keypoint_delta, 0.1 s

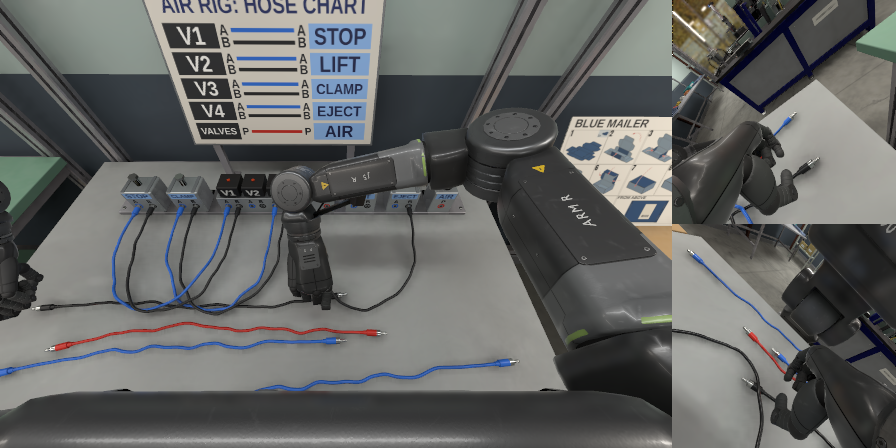R -28 507 194, 0 100 0, 19 0 -98, 9, tips 18 30 107, 18 64 108, 6 43 74, -10 41 66, -21 39 60. L -614 510 171, 0 100 0, -5 0 100, 10, tips 18 -29 106, 17 -65 108, 6 -43 74, -10 -41 66, -21 -39 60. Base. Head 0 54. Camera 1425, 0 82 58, 100 0 0

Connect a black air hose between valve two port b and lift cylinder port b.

R503500500498500505500500496t500500499i500500500m500500500r500500500l500500500 L503498500499501505499501496t500500500i500500500m500500500r500500500l501500500 E499500
